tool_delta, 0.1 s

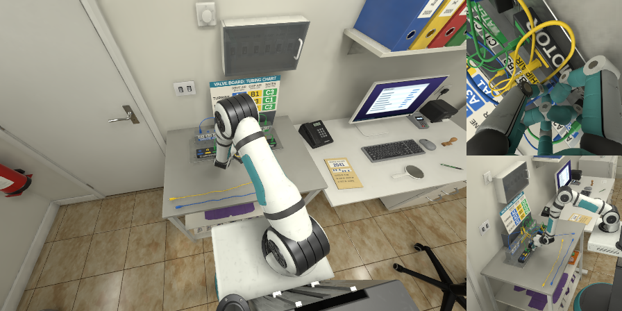R -19 824 682, 14 53 83, -99 12 9, 15, tips 0 -3 143, 26 -8 108, 16 21 108, -6 16 147, 20 7 93. Base. Camera 1732, 0 81 59, 100 0 0

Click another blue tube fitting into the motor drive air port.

R502501501502500501486t500513490i500500500m500500500r505485492l499500501 B500500500
